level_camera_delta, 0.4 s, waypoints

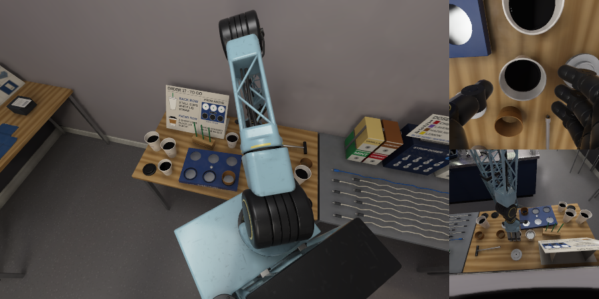R 158 1046 744, 0 100 2, 26 -2 96, 89, tips 0 -57 176, 30 55 178, 0 55 178, -30 55 178. Base. Camera 1176, 0 84 54, 100 0 0

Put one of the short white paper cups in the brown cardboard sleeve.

R500526499502500500501t500501500i500500500m500500500r500500500 B501500500
